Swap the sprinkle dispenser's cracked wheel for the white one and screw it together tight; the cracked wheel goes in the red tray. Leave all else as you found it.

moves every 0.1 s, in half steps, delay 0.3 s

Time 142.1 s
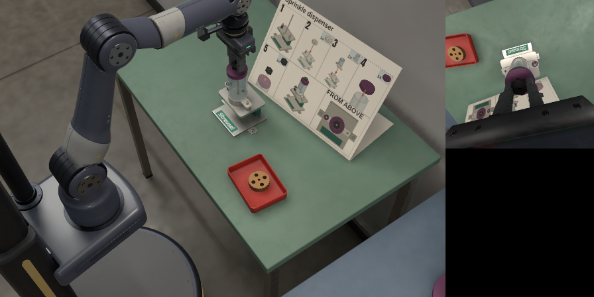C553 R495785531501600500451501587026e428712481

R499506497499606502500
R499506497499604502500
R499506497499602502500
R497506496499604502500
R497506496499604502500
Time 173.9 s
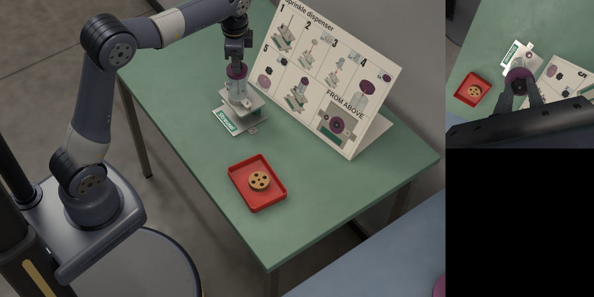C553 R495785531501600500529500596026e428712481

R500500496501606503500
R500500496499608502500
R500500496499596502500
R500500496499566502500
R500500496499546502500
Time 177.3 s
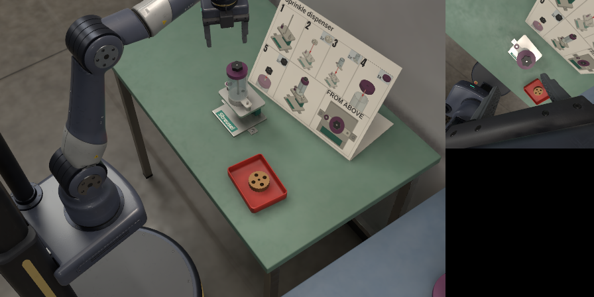C553 R489758526500600499599500511079e422708477

done
